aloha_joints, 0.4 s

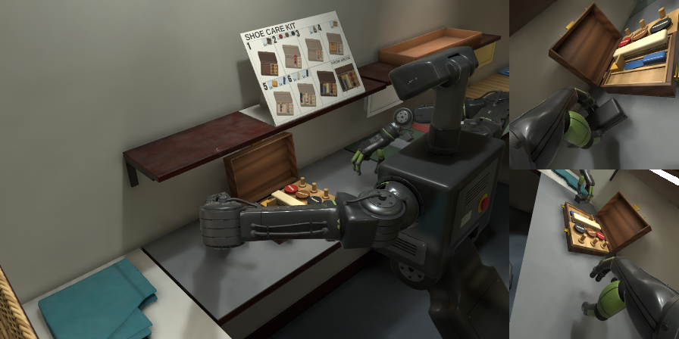R joints 88 86 -102 108 114 -41 -43, 419 -335 89, 6 8 -100, 63 77 10, 50, tips 15 14 124, 24 79 125, 7 79 125, -10 40 66, -22 38 59. L joints 98 53 -122 94 102 -15 -15, 560 201 74, 19 -11 -98, -67 71 -21, 35, tips 15 -22 124, 24 -71 125, 6 -72 125, -11 -42 56, -22 -42 51. Torso joints 392. Base. Camera -369 923 913, 65 -59 -48, -70 -72 -6
[1.714, 0.918, -2.126, 1.648, 1.785, -0.269, -0.268, 0.36, 0.015, -0.022, 0.124, 0.024, -0.071, 0.125, 0.006, -0.072, 0.125, -0.011, -0.042, 0.056, -0.022, -0.042, 0.051, 1.529, 1.497, -1.779, 1.894, 1.985, -0.717, -0.750, 0.52, 0.015, 0.014, 0.124, 0.024, 0.079, 0.125, 0.007, 0.079, 0.125, -0.010, 0.040, 0.066, -0.022, 0.038, 0.059, 0.392, 0.000, 0.000, 0.000]

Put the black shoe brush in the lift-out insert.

[1.480, 0.994, -1.778, 1.604, 2.138, -0.513, -0.882, 0.21, 0.017, -0.041, 0.119, 0.022, -0.061, 0.123, 0.006, -0.062, 0.122, -0.010, -0.042, 0.056, -0.022, -0.042, 0.051, 1.530, 1.497, -1.779, 1.893, 1.984, -0.717, -0.750, 0.53, 0.015, 0.014, 0.124, 0.024, 0.080, 0.125, 0.007, 0.079, 0.125, -0.010, 0.040, 0.066, -0.021, 0.038, 0.059, 0.392, 0.000, 0.000, 0.000]
